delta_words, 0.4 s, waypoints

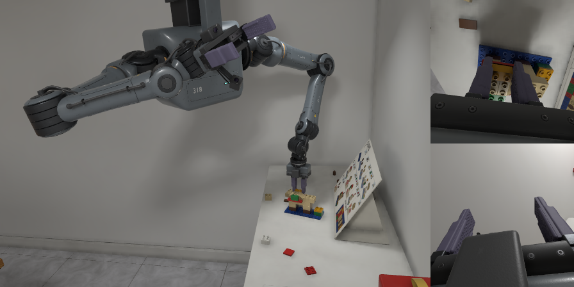R 58 40 657, 56 -23 -80, -71 36 -60, 94. L 300 755 1400, 0 100 0, 85 0 -52, 30. Base. Camera 848, -3 34 94, 100 10 0

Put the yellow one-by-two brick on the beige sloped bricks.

R right 0 L down 6 close 29 B500500500
